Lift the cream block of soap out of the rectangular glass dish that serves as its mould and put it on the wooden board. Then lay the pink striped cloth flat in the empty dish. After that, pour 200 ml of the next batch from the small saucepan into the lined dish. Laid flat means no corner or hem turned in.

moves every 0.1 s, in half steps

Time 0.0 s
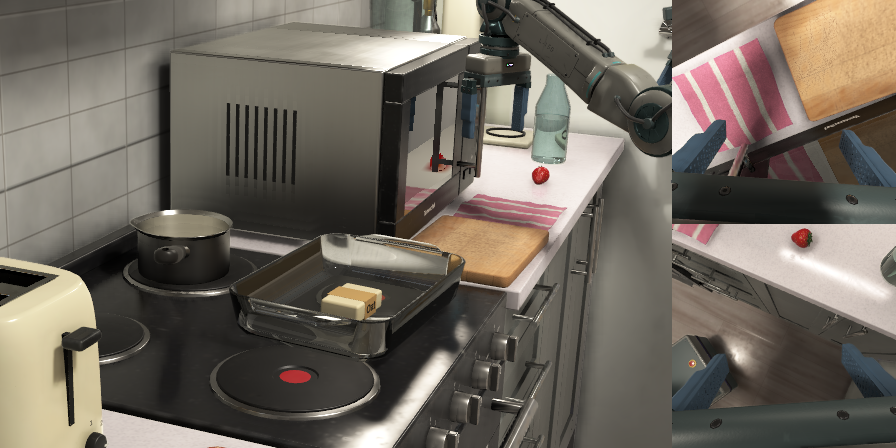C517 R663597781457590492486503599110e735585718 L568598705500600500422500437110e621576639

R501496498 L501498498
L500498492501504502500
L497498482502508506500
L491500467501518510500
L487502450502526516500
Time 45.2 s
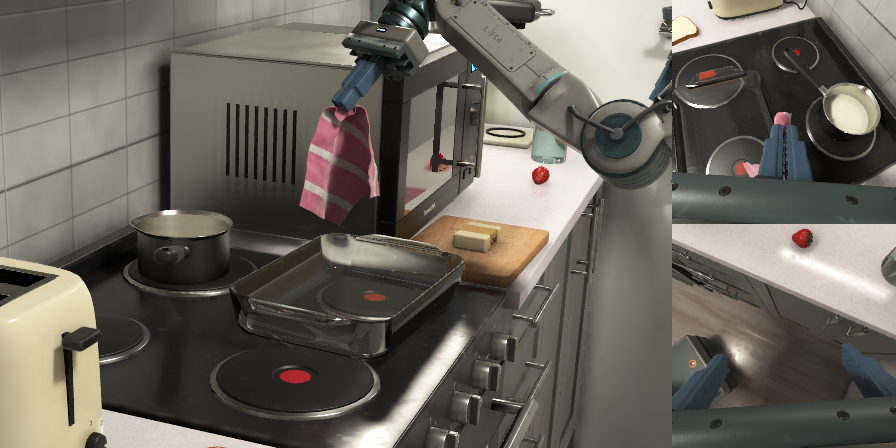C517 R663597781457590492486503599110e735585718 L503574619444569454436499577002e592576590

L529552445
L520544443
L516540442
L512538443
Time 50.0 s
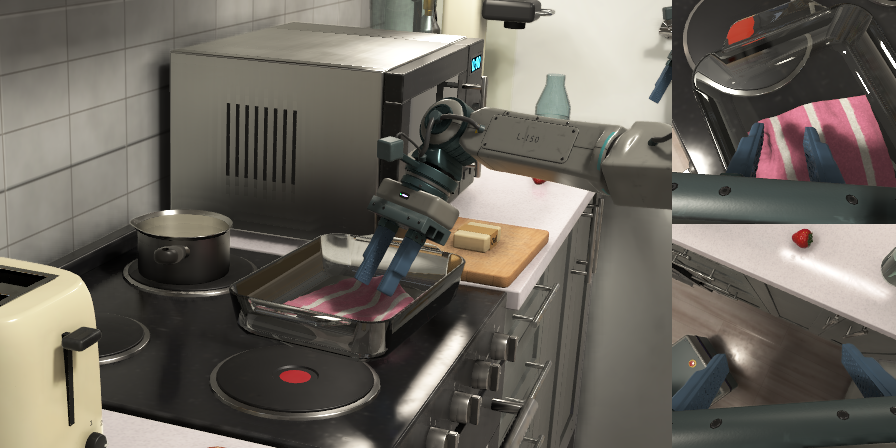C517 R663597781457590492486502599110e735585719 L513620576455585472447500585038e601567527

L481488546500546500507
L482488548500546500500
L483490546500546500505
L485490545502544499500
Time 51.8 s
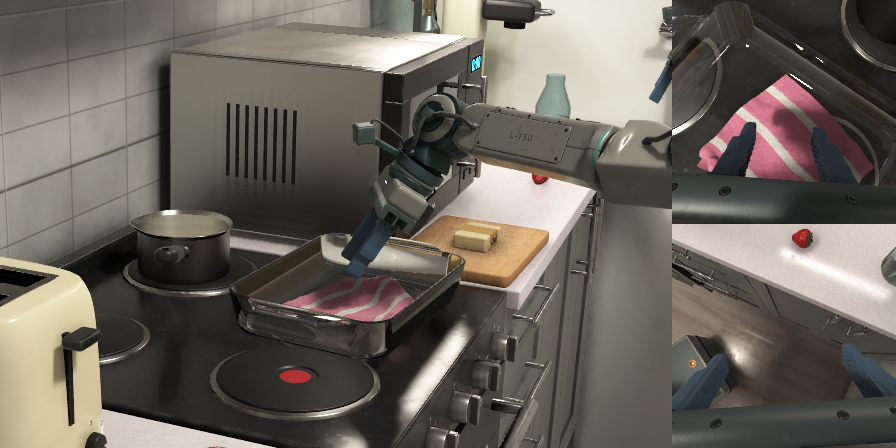C517 R663597781457590492486502599110e735585719 L506620591447585497493500600053e601569530

L492560500
L494554500
L498540499
L497524495501496502500
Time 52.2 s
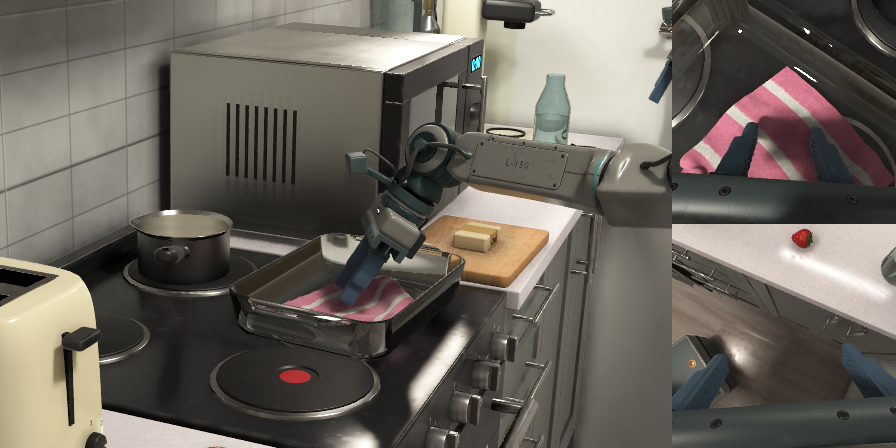C517 R662597781457590492486503599110e735585719 L504630591448585496493500600050e603575534

L495512487501490502500
L486506477500480500500
L477500469500472500500
L469498463500466500500
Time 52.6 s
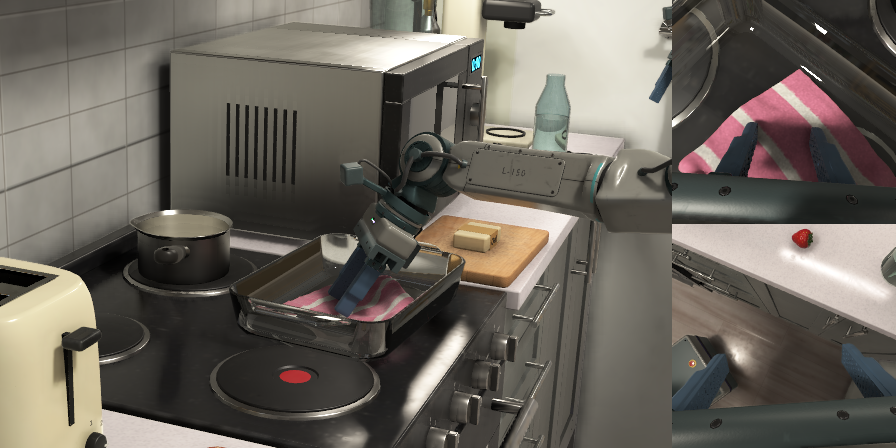C517 R663597781457590492486502599110e735585719 L502632588448585492485500599050e603576537

L467496459500462500500
L466496457500460500500
L467496455500460500500
L468496457500460500500
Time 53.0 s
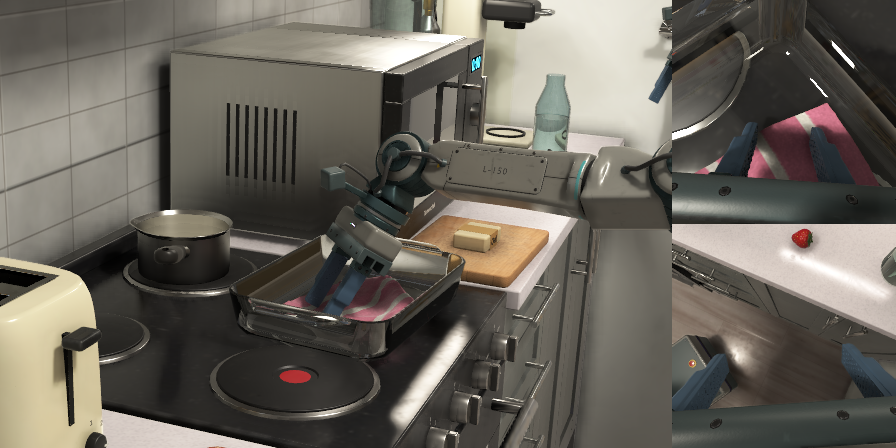C517 R662597781457590492486502599110e735585719 L496632581451585481464500593050e600576543

L468496457498462501500
L468496459499462502500
L471496460499462502500
L477494467501468502500
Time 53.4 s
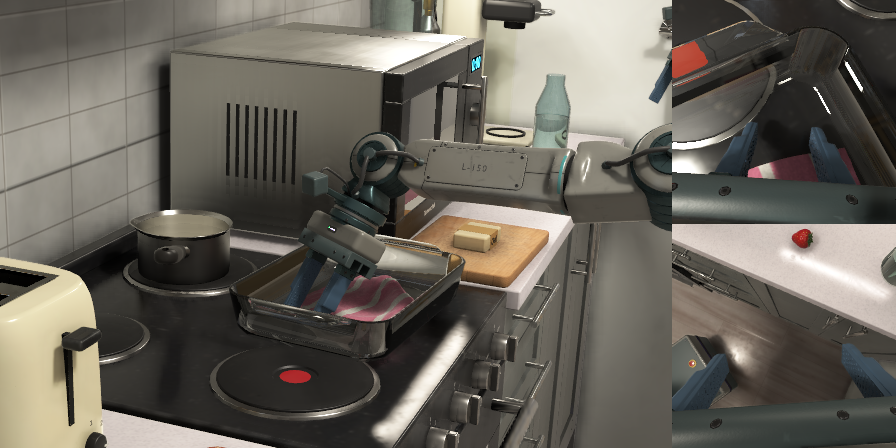C517 R663597781457590492486502599110e735585719 L491632575455585472447500585050e596575550

L483494475500476500500
L492494486
hold
hold
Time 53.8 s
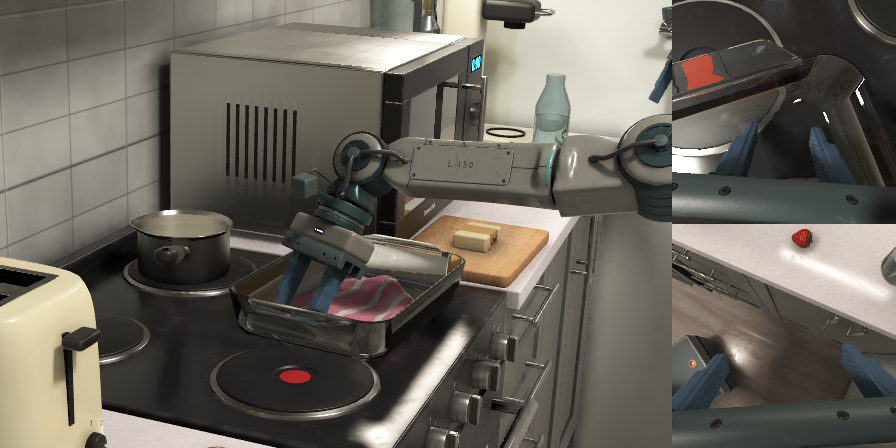C517 R662597781457590492486502599110e735585719 L488632571459585467436500577050e593574554

hold
L504496499
hold
L505488503500502500500
L510474508502506499500
L519460516501516498500
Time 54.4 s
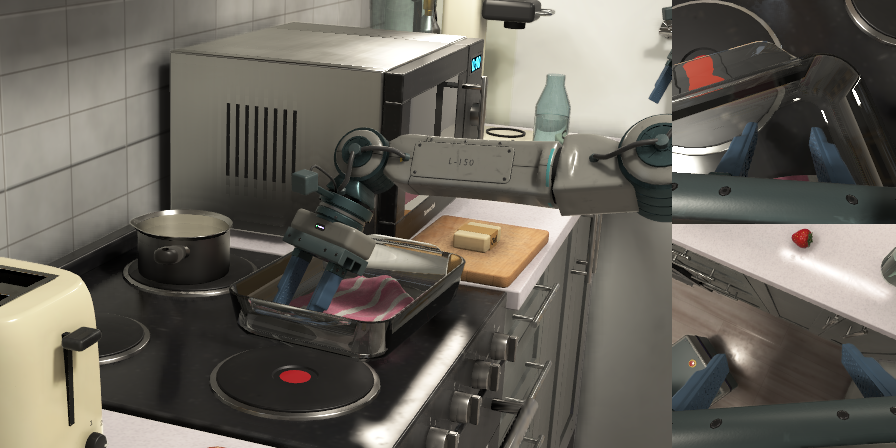C517 R662597781457590492486503599110e735585719 L489630572459585467438500578050e594574553

L527456526501526498500
L536462536501536498500
L541476545503542497500
L544488550503546497500
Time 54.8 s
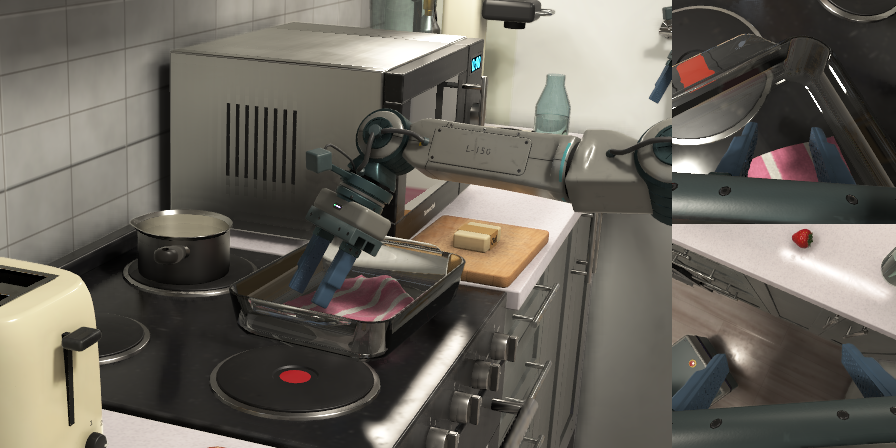C517 R663597781457590492486503599110e735585719 L494625578455586477454500589050e596573544

L545496552501546496500
L547498552501546496500
L544500550501546496500
L541508545501542496500
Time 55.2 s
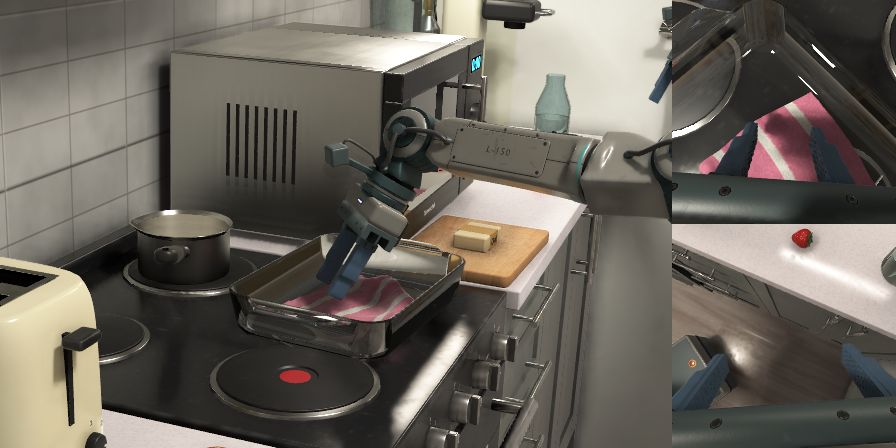C517 R663597781457590492486503599110e735585719 L500625586452587489478501598050e599573538

L537522538503536495500
L528528528503526495500
L517528516501516498500
L508524508
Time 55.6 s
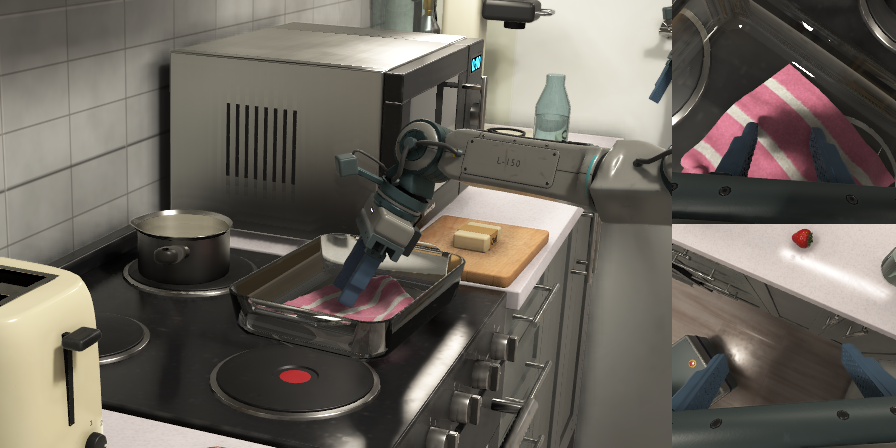C517 R663597781457590492486502599110e735585719 L504630591453588497493500600050e601574536

L504520501
L504514499
hold
L504502499
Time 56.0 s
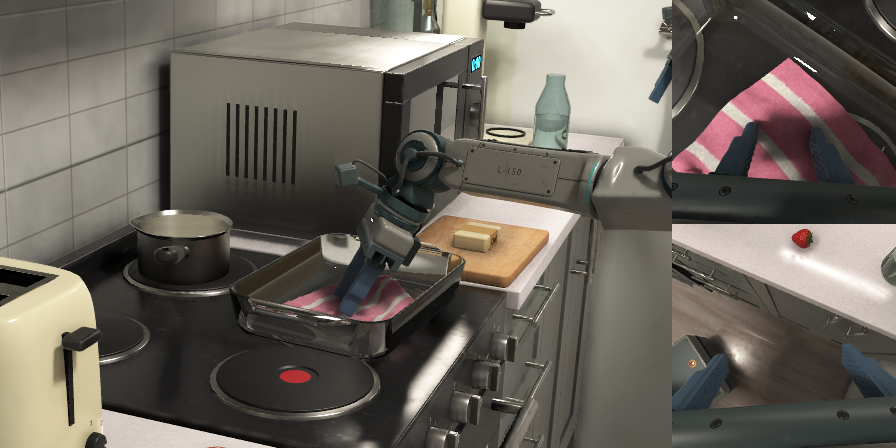C517 R662597781457590492486502599110e735585719 L504633591453588497493500600050e602576537

hold
hold
L502500499
L502502499
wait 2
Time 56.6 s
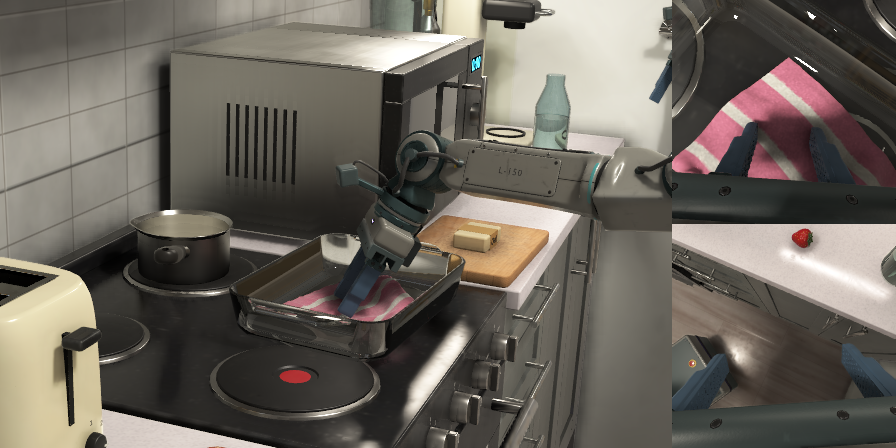C517 R663597781457590492486502599110e735585719 L504633591453588497493500600050e602576537

hold
L496500493500494500500
L490498486500488500500
L481498474500478500500
L472498466500470500500
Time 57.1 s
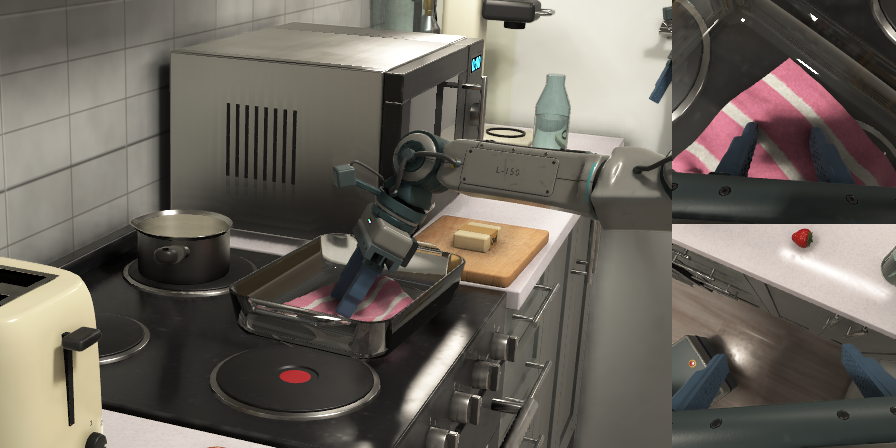C517 R663597781457590492486503599110e735585719 L503633589453588494488500599050e602576538

L468498459500464500500
L468498457500462500500
L468498457500460500500
L468498457500460500500
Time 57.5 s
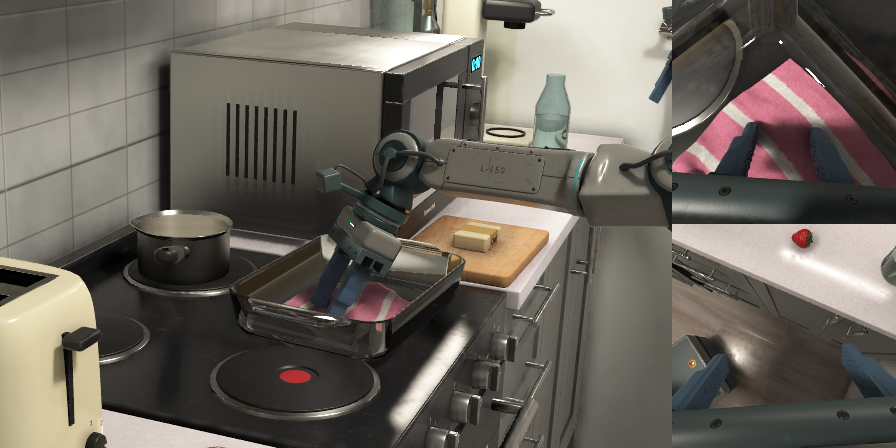C517 R663597781457590492486502599110e735585719 L498633583455588485468500595050e599575543

L466498457500460500500
L466498457500462500500
L468498459500462500500
L471498460500464500500
